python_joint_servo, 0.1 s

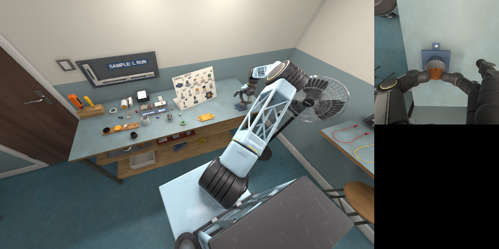R joints 67 62 28 66 -30 59 -27, 576 -683 76, 0 -1 -100, 99 -17 0, 20, tips 0 -25 157, 30 100 173, 0 19 160, -30 101 174. Torso joints 563. Base. Camera 8 170 857, 55 -27 -79, -43 -90 0
arm.servo_j([1.171, 1.076, 0.494, 1.147, -0.518, 1.030, -0.470])
arm.gripper.move(0.020)
arm.move_thumb(0.000, -0.025, 0.157)
arm.move_index(0.030, 0.100, 0.173)
arm.move_middle(0.000, 0.019, 0.160)
arm.move_ring(-0.030, 0.101, 0.174)
torso.move(0.563)
base.move(0.000, 0.000, 0.000)

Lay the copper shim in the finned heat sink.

arm.servo_j([1.171, 1.082, 0.493, 1.142, -0.518, 1.030, -0.473])
arm.gripper.move(0.005)
arm.move_thumb(0.000, -0.023, 0.156)
arm.move_middle(0.000, 0.015, 0.158)
